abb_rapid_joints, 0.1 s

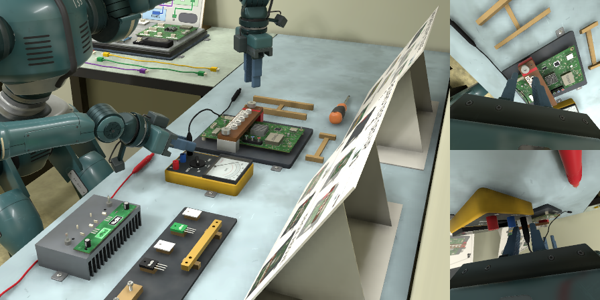R joints 72 39 -89 110 -101 24 -6, 449 48 857, 23 85 -48, -97 26 1, 21. L joints 113 63 -106 105 101 -91 -78, 437 313 923, 0 0 -100, 87 -49 0, 30. Torso joints 291. Base. Camera 1192 -788 1413, -54 71 -46, 80 61 0
T_ROB_R: MoveAbsJ [72.3,38.7,-89.3,110.4,-100.8,24.0,-6.2], vmax, fine, tool0;
T_ROB_R: g_MoveTo 21.3;
T_ROB_L: MoveAbsJ [112.6,62.9,-106.3,105.4,101.0,-91.2,-78.0], vmax, fine, tool0;
T_ROB_L: g_MoveTo 29.8;
Set_torso [290.6];
Set_base [0.0,0.0,0.0];

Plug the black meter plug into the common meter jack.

T_ROB_R: MoveAbsJ [73.3,38.6,-90.1,110.6,-101.1,23.7,-5.2], vmax, fine, tool0;
T_ROB_R: g_MoveTo 27.9;
T_ROB_L: MoveAbsJ [112.6,62.9,-106.3,105.3,101.1,-91.2,-78.0], vmax, fine, tool0;
